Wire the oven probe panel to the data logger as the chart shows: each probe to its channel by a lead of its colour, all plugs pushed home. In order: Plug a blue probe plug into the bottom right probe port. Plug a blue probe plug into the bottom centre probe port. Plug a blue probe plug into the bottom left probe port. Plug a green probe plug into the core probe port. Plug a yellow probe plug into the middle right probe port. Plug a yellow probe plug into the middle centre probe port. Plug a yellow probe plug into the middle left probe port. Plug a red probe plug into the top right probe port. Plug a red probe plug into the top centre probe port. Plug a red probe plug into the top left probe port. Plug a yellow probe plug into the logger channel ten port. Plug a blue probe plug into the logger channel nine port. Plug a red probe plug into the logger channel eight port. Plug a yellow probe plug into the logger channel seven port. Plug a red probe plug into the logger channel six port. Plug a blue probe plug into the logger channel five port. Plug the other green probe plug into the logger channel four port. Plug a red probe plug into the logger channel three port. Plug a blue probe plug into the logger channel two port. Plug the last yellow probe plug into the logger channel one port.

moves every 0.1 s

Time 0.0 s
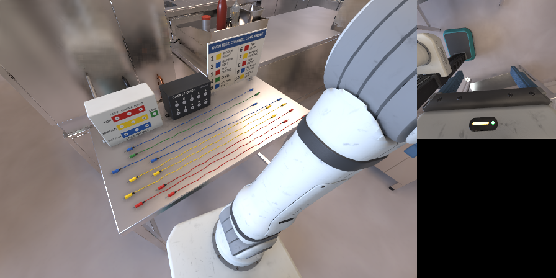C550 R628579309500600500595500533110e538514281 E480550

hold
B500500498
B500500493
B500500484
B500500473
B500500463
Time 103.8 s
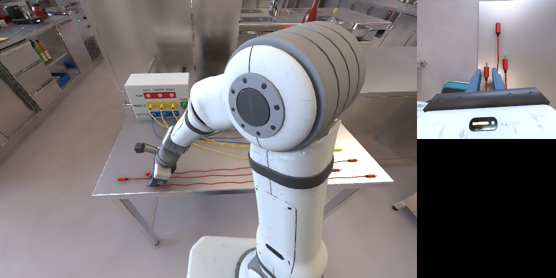C546 R447639334450586495490500599025e517520287 E503546

R497510499500508500500
R498511499500506500500
R499513500500504500500
R500513500
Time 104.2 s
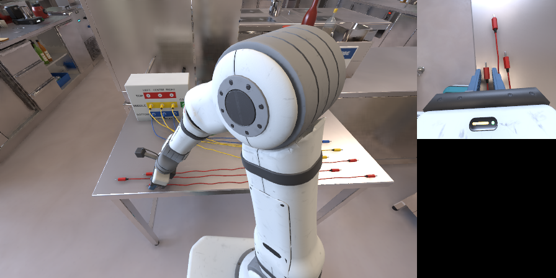C546 R447644333449586499498500600025e515521289 E503546

R500509500
R500505500
R500503500500500500476
hold
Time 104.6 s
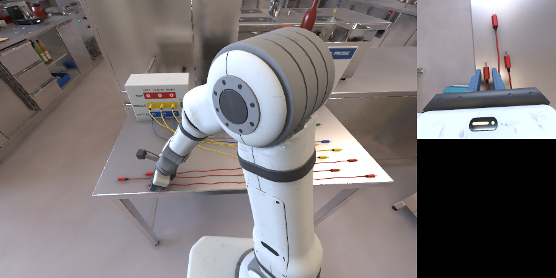C546 R446646334449586499498500600023e513521290 E503546

hold
hold
hold
hold
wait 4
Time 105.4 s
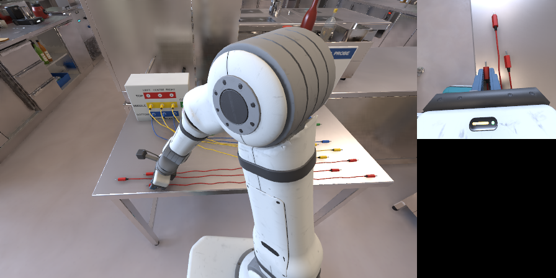C546 R447646334449586499498500600013e513521290 E503546

R502490502500502499500
R504478506500505499500
R505474514500510500500
R504478523500515501500
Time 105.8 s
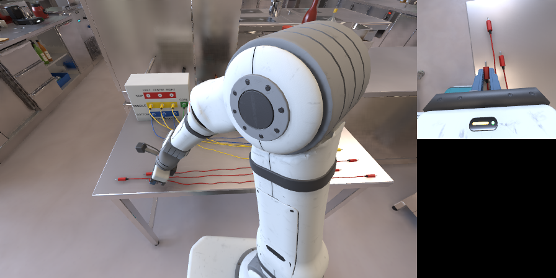C546 R448639336450586503506500600013e518519286 E503546

R503482531500518500500
R503483534500519500500
R503483536500519500500
R503483537500520500500
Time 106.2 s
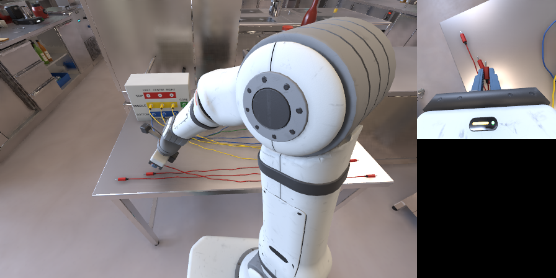C546 R450631351452586516533500594013e520518285 E503546

R504483536501520500500
R504484535501519500500
R504484536500519500500
R504485536500520500500
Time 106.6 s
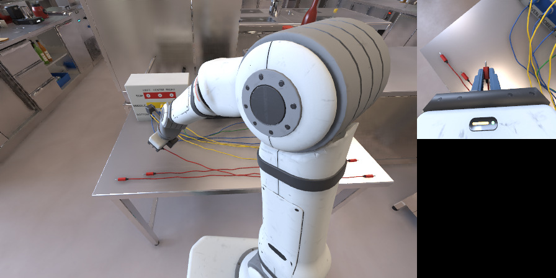C546 R452624366459586529558500581013e520519287 E503546

R504484535501520500500
R504484535501520501500
R504485535500520501500
R504486535500520500500
